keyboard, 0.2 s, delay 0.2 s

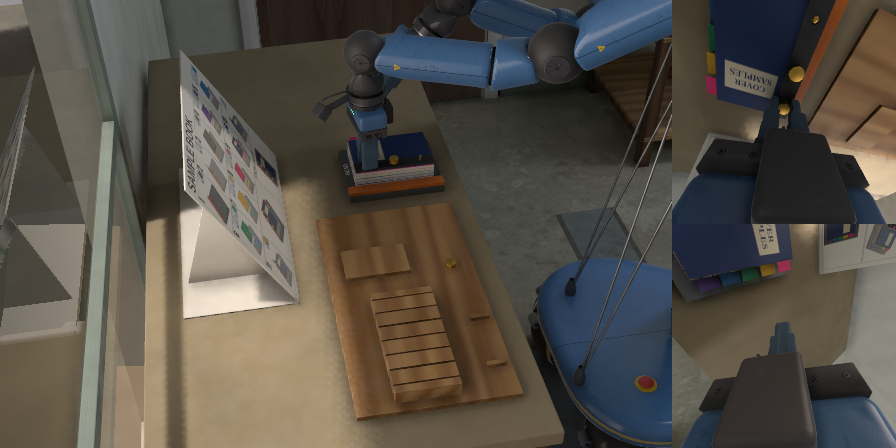R 46 1000 1604, -63 76 -15, -76 -64 -11, 0. L 10 1035 1419, 0 100 0, 26 0 -97, 17. Base. Camera 1109, -3 64 77, 100 5 0

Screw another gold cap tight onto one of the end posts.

L> z15
